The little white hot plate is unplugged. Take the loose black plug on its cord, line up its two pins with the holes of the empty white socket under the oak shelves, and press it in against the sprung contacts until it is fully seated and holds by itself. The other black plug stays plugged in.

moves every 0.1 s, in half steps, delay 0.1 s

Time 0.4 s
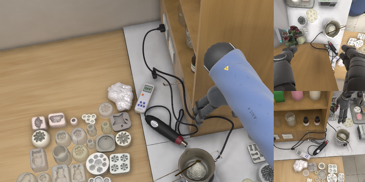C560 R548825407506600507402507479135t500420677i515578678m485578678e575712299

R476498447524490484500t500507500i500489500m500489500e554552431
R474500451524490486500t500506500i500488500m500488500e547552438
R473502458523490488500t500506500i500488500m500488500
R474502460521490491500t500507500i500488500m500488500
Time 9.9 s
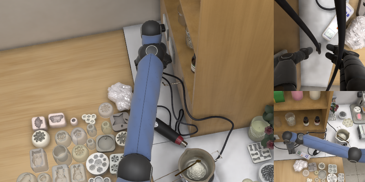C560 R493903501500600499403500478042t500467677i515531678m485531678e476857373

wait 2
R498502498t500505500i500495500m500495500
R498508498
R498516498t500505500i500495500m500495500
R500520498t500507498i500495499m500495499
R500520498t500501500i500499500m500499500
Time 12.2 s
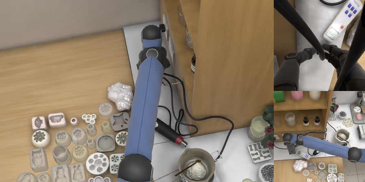C560 R493911501500600499403500477015t500480677i515518678m485519678e477857372

Rt500530484
hold
hold
R498488498501500496500
R496480501503502491500
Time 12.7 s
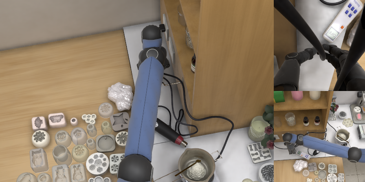C560 R493911501500600499403500477012t500483676i515517678m485518678e477857372

R496476503505502481500
R496474503506502473500
R494474503507502469500
R494474503507502467500
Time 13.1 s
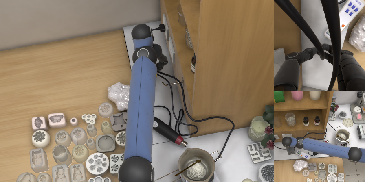C560 R493906502516599503404516478012t500483676i515517678m485518678e477859371

R492476503507500467500
R494474503507500467500
R494474503507502467500
R496476503507502467500
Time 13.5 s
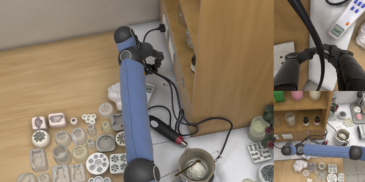C560 R492902504540591508411541480012t500483676i515517678m485518678e482860370

R497476505507502467500
R497478505507502467500
R499478504509502466500
R499478504509502466500
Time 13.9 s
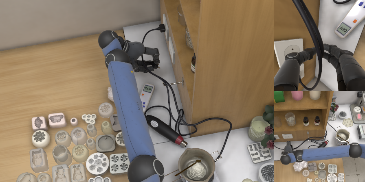C560 R492898505562577512424564485012t500483676i515517678m485518678e485856371

R498480502507500467500
R501480504507502467500
R503484504507502467500
R501482506507502467500
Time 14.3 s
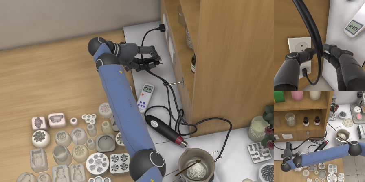C560 R493894507580558515443581490012t500483676i515517678m485518678e487850374

R503484504507502467500
R503482506507502467500
R505484505507502467500
R503484504507502467500
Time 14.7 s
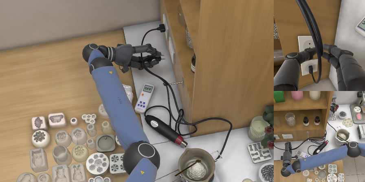C560 R495891509592535517465594495012t500483676i515517678m485518678e483844377

R503486504507500469500
R505486503506500473500
R502488502505502479500
R500490498504502483500
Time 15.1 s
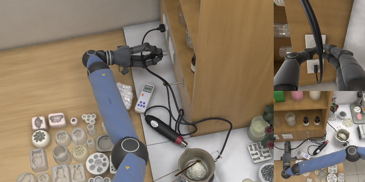C560 R496888510598513517487599500012t500483676i515517678m485518678e473840380

R497492496
R499494494
hold
hold
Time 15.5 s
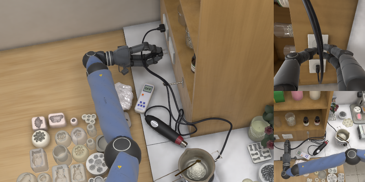C560 R497887511598508517492600501012t500483676i515517678m485518678e468840380

hold
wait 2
R499494492
hold
hold
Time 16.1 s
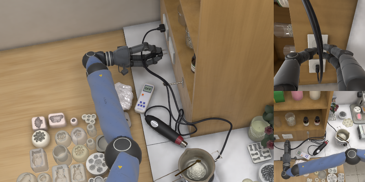C560 R496887510598508517492600501012t500483676i515517678m485518678e469840380

hold
hold
R503494493
R507492493
R509492495
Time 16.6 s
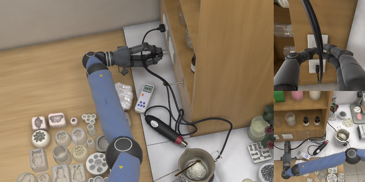C560 R497887510598508517492600501012t500483676i515517678m485518678e470840380

R510494497
R510494498
R510494498
R508494497
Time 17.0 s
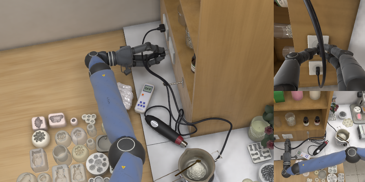C560 R499887510598508517492600501012t500483676i515517678m485518678e471840380

R510496497
R510496497
R512496496
R516496498
